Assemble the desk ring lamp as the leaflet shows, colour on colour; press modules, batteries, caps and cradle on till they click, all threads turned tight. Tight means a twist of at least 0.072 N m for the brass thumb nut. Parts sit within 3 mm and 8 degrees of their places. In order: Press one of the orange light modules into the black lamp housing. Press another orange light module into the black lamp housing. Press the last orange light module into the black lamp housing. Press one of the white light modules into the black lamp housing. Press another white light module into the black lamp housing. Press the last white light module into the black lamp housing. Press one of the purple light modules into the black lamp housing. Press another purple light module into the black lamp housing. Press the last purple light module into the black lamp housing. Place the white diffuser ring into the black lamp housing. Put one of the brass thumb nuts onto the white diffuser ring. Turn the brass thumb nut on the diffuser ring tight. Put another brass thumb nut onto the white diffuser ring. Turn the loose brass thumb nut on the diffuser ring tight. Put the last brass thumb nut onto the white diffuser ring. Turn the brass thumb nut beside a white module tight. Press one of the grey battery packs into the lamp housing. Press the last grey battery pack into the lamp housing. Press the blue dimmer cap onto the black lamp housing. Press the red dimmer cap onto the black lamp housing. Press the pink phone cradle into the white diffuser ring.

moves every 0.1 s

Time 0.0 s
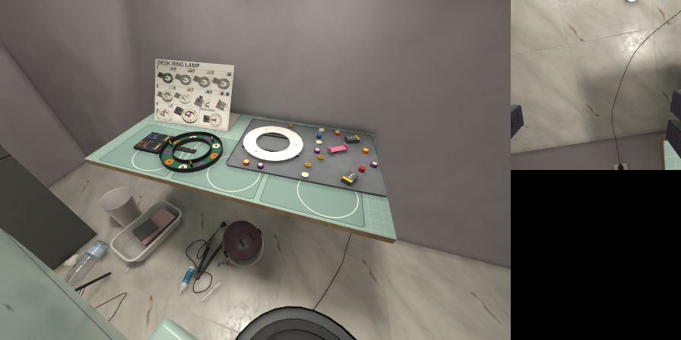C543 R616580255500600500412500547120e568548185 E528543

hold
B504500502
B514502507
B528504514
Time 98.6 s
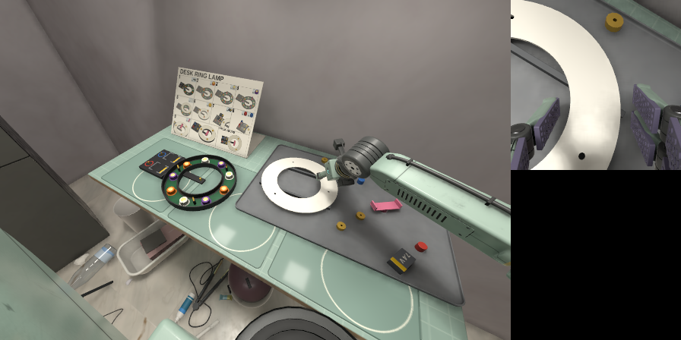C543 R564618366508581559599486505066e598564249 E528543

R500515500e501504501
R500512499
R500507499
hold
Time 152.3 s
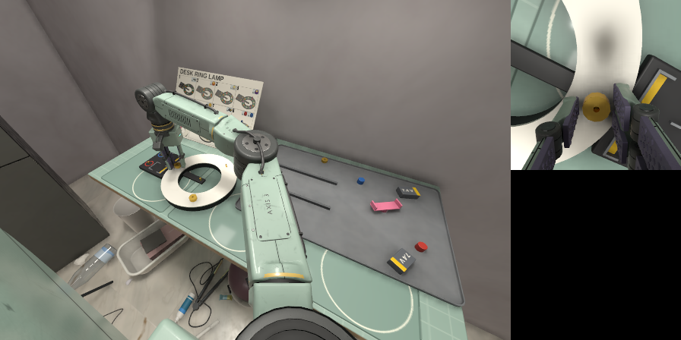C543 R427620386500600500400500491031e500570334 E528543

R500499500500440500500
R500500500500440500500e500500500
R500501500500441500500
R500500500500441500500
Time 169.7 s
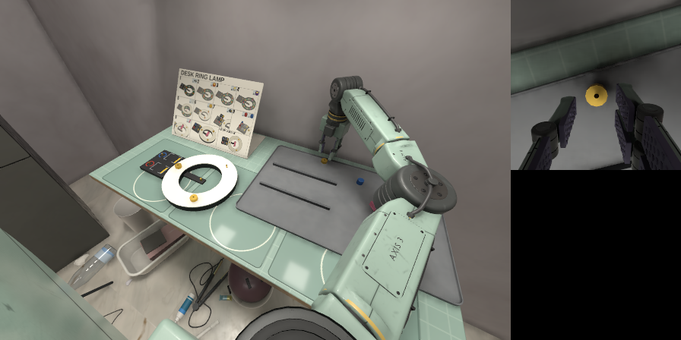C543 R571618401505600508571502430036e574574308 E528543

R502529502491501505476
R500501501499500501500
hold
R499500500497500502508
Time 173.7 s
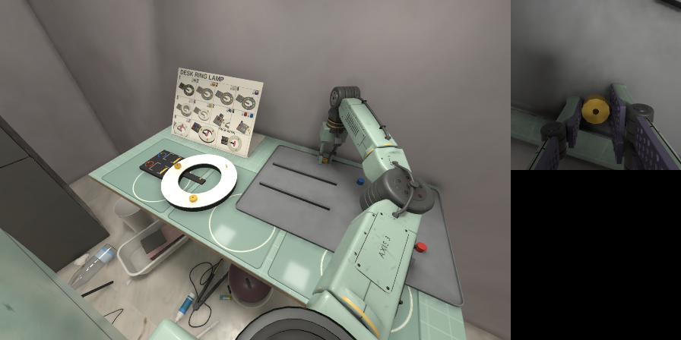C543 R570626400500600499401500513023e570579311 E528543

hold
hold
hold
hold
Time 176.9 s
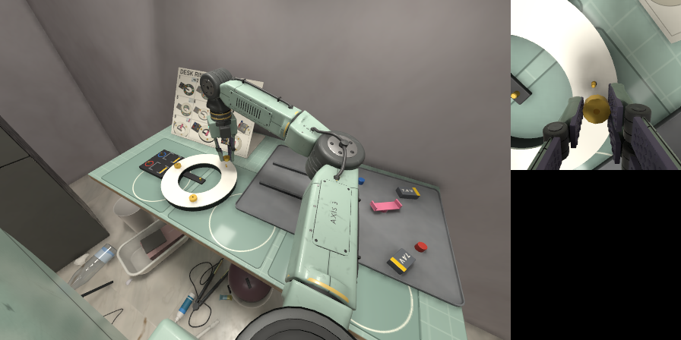C543 R474610386500600499593501536022e541567328 E528543

R497500500500496500500
R499500500
hold
hold
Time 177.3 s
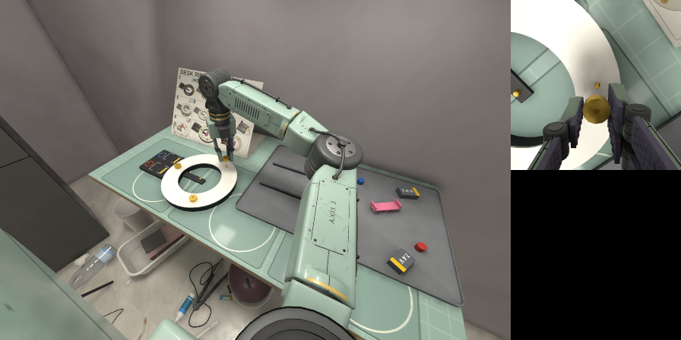C543 R473611386500600499593501538022e540568328 E528543

R500503501500493500500
R499506502500486500500
R498509503500481501500
R498510504500480501500
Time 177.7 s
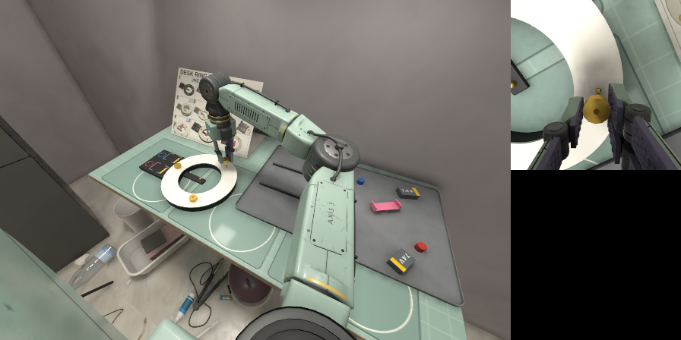C543 R473613387499600499582501557022e540570329 E528543

R499512503500486500500
R499513501500494500500e501505500
R499513500500498500500e501504500
R500510500e501503500
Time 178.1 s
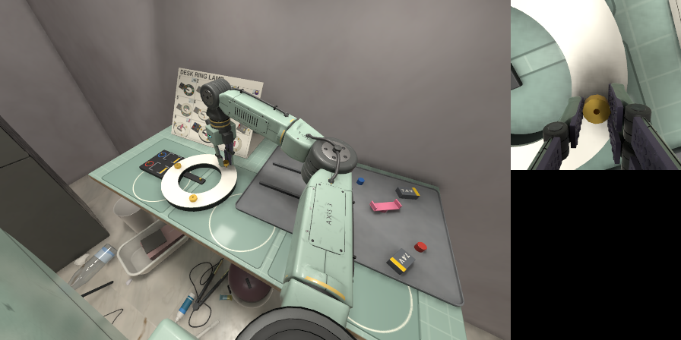C543 R472617387499600499577501564022e540572329 E528543

R500509500
R500509500500504500500
R500508500500525500500
R500508501499547500500e499502501
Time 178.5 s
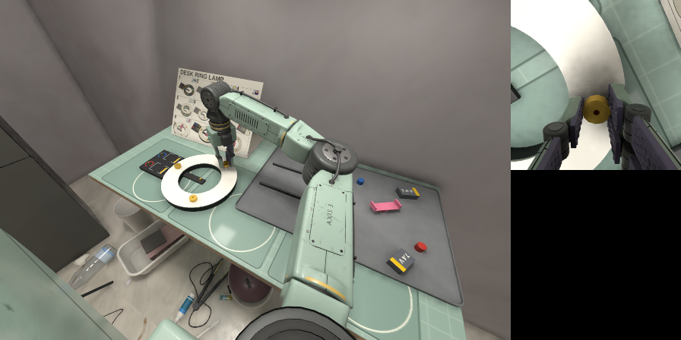C543 R473619387499600500590501544022e540573329 E528543

R500504500498557500500e498498501
R500499499499560500500e501496499
R500499499500561499500
R500499499499559499500e499497500
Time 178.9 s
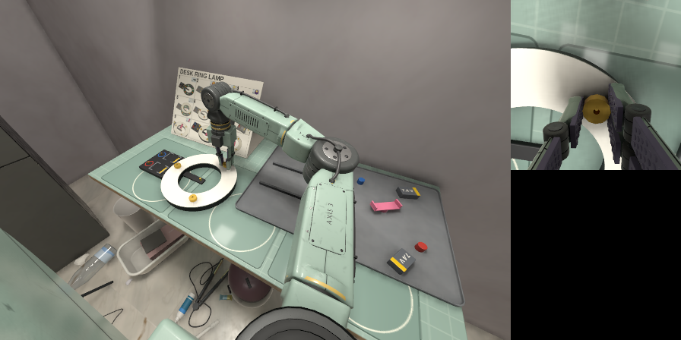C543 R473620387499600500591500458022e540572329 E528543

R500499499499559500500
R500499499499559499500e500495499
R500499498499560499500
R500499498499560499500e499496500
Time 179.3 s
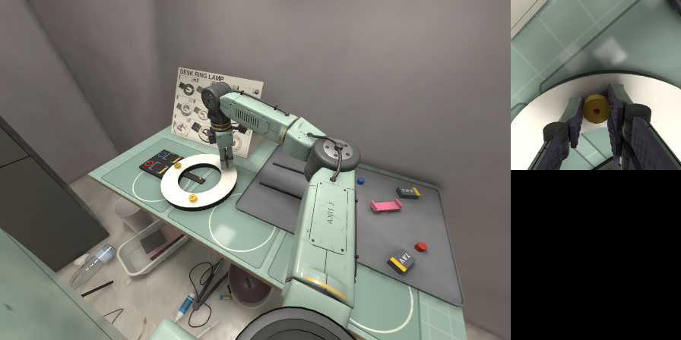C543 R473620387499600500525500403022e541570328 E528543

R500499498499560500500
R500499498499559500500e500496500
R500499499499559500500
R500499499499558500500e499494500
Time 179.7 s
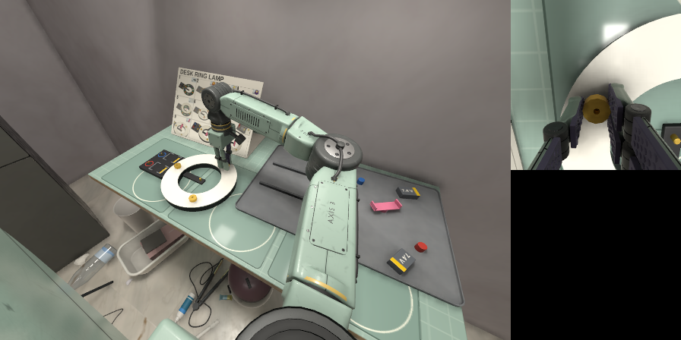C543 R473620387499600500441499419022e541569328 E528543

R499499499499559500500
R499499499499560500500e500494499
R499499499499560500500
R499499499499560500500e498493500
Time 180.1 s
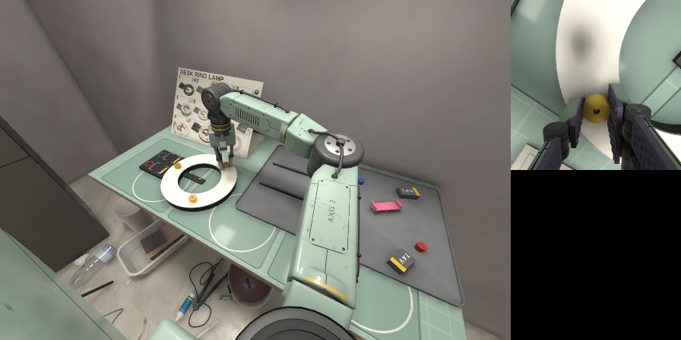C543 R473620387499600499400499495022e541567328 E528543

R499499499499559500500
R499499499499559499500e499495499
R499499499499559499500
R499499500499560499500e498492499
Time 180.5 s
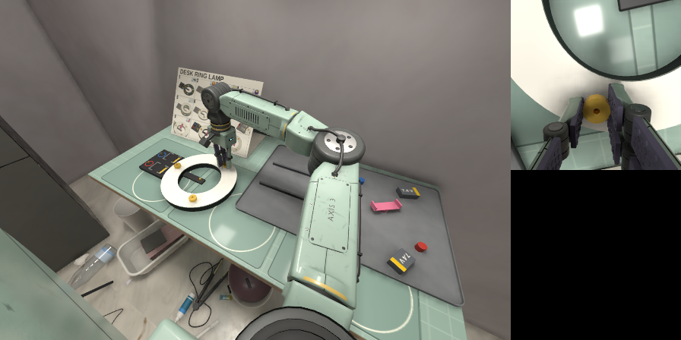C543 R473620387499600499432500574022e541565327 E528543

R499499500499560499500
R499499500499559499500e497491499
R499499500499560499500
R499499500499556499500e497492499
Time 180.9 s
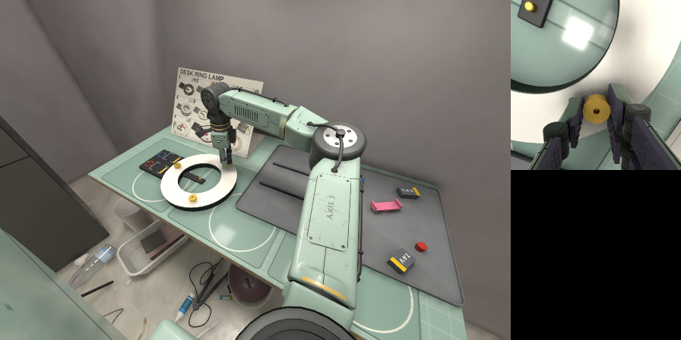C543 R473620387499600499514501599022e540561327 E528543

R499499500500534500500
R499499500500512500500
hold
R500499500500500500500
hold
R500499500500500500510
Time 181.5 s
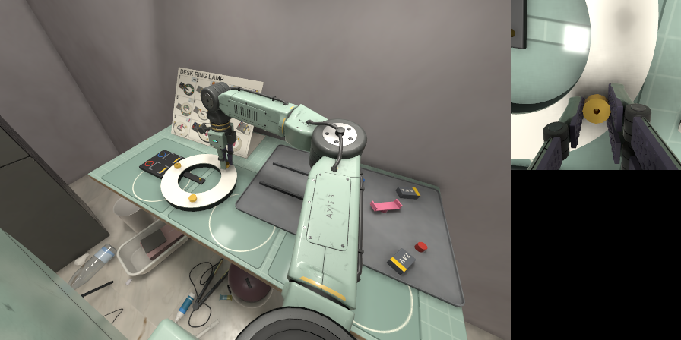C543 R473620387500600499534501594022e540560327 E528543

R499499500500499500509
hold
hold
R501501500500496500500
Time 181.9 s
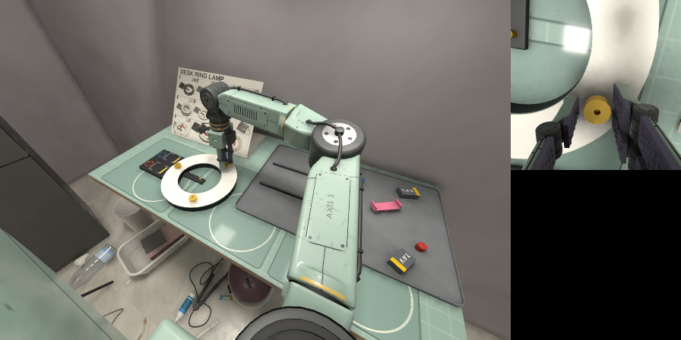C543 R472619387500600499534501594031e540560327 E528543

R502500499500476500500
R502498499500453501500e502505501
R501499500500442501500
R500500500500440500500e500506501
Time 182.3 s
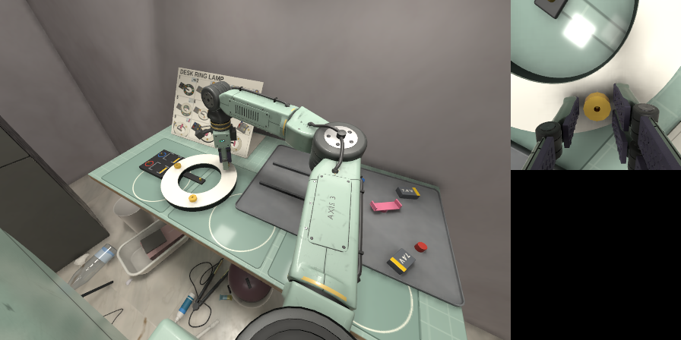C543 R473619387499600499476501597031e541563327 E528543

R500501500500441500500
R500499501501440501500e501506501
R500500500500440501500
R500500500500440500500e499505501
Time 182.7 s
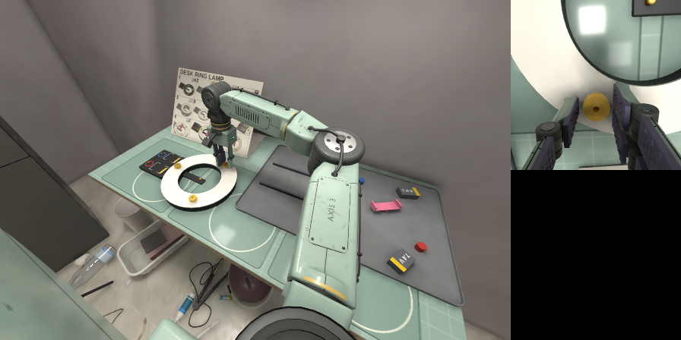C543 R473619387499600499410500543031e541566328 E528543

R500500501501440500500
R500500500501440501500e500504501
R500501500500440501500
R500500500500440500500e499503501
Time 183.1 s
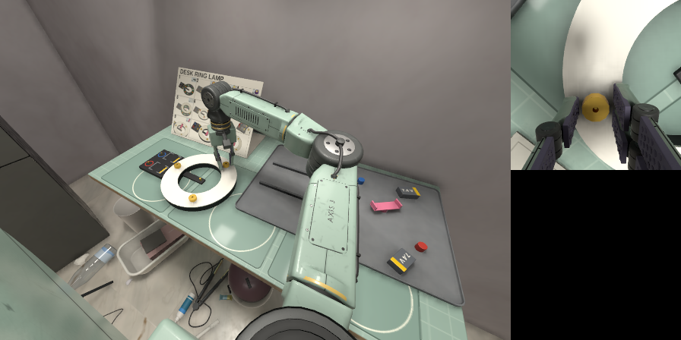C543 R473619387499600499410499457031e541568328 E528543

R500500500500440500500
R500500500501441501500e501502500
R500501500500440501500
R500500500500441500500
